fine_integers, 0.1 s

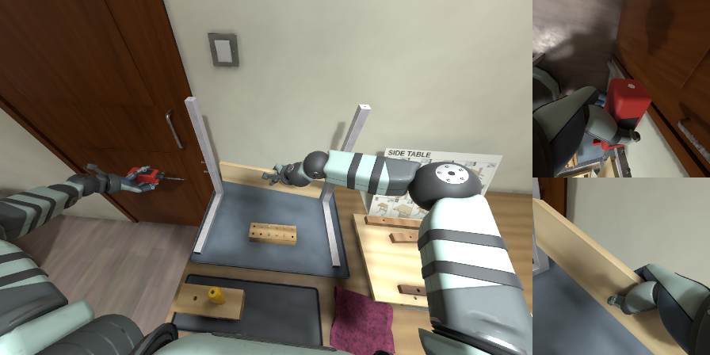R 578 30 184, 2 39 -92, 100 3 3, 9, tips 14 30 104, 18 52 106, 2 50 107, -11 48 102. L 572 514 184, 87 -49 -3, 7 6 100, 35, tips 10 -10 106, 22 -55 107, 3 -61 105, -11 -61 102. Base. Head 6 48. Camera 134 11 700, 67 6 -74, 10 -100 0
57844,3047,18448,-19802,-20502,-4335,877,1391,2978,10438,1820,5239,10595,236,4992,10662,-1086,4798,10191,57179,51390,18352,13904,8994,7527,3473,968,-1025,10566,2201,-5463,10742,329,-6051,10458,-1115,-6098,10190,0,0,0,968,8346

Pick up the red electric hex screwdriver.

59278,3567,18649,-19315,-21260,-4639,0,1711,7493,7042,1515,1881,8601,386,3643,10027,-1014,4318,9998,59157,50707,17460,13905,9001,7537,2012,1066,-2866,10366,1911,-4127,10363,343,-5607,10309,-1074,-5367,10041,-18,-10,0,968,8346
